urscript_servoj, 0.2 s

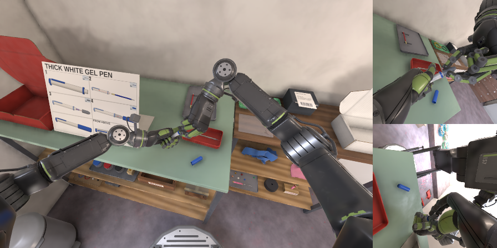R joints 62 19 -52 83 105 -101 -137, 434 7 155, 11 68 -73, -98 -2 -17, 3, tips 14 36 124, 23 54 125, 5 54 125, -10 43 56, -22 42 51. L joints 41 46 -63 102 108 -35 28, 408 15 81, -46 -81 -35, -89 41 21, 0, tips 54 -100 78, 23 -46 56, 5 -44 52, -13 -42 46, -29 -42 45. Torso joints 404. Base. Head 0 49. Camera 101 1 570, 66 0 -76, 0 -100 0
servoj([1.0780, 0.3324, -0.9018, 1.4468, 1.8406, -1.7661, -2.3915]) # right
rq_move(246) # right
set_thumb([0.014, 0.036, 0.124]) # right
set_index([0.023, 0.054, 0.125]) # right
set_middle([0.005, 0.054, 0.125]) # right
set_ring([-0.010, 0.043, 0.056]) # right
set_little([-0.022, 0.042, 0.051]) # right
servoj([0.7236, 0.7947, -1.1082, 1.7809, 1.8931, -0.6151, 0.4830]) # left
rq_move(255) # left
set_thumb([0.054, -0.100, 0.078]) # left
set_index([0.023, -0.046, 0.056]) # left
set_middle([0.005, -0.044, 0.052]) # left
set_ring([-0.013, -0.042, 0.046]) # left
set_little([-0.029, -0.042, 0.045]) # left
set_torso([0.404])
set_base([0.000, 0.000, 0.0000])
set_head([-0.0009, 0.8541])

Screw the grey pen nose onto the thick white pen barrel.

servoj([0.9661, 0.3906, -0.8246, 1.4555, 1.9622, -1.5987, -2.0636]) # right
rq_move(255) # right
set_thumb([0.015, 0.047, 0.121]) # right
set_index([0.022, 0.048, 0.122]) # right
set_middle([0.006, 0.049, 0.123]) # right
set_ring([-0.011, 0.043, 0.056]) # right
set_little([-0.021, 0.041, 0.052]) # right
servoj([0.7229, 0.7947, -1.1094, 1.7828, 1.8902, -0.6131, 0.4836]) # left
set_index([0.023, -0.047, 0.056]) # left
set_middle([0.005, -0.046, 0.052]) # left
set_ring([-0.013, -0.043, 0.046]) # left
set_little([-0.030, -0.043, 0.044]) # left
set_base([0.000, 0.000, -0.0004])
set_head([-0.0018, 0.8528])
